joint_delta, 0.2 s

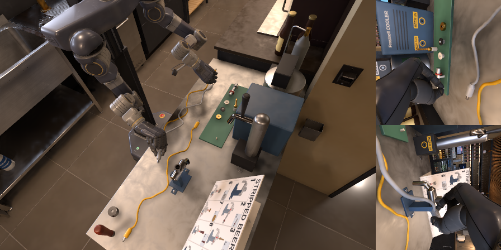R joints -35 12 69 128 13 -75 -72, 448 -370 138, 40 -55 -73, 89 41 18, 4, tips 15 33 124, 16 59 125, 6 45 63, -10 43 56, -22 42 51. L joints 35 43 -87 119 0 -102 12, 440 129 86, 25 57 -78, -85 52 11, 0, tips 13 -43 123, 17 -51 125, 7 -43 72, -10 -40 63, -21 -39 57. Torso joints 590. Base. Camera 796 -612 893, -34 45 -83, 87 49 -9

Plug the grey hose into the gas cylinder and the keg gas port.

R502503499500499498499496t505533485i506470484m500500501r500500500l501499500 L498492489495478490516500t503490496i502510496m500500498r500500499l501500499 B500500500
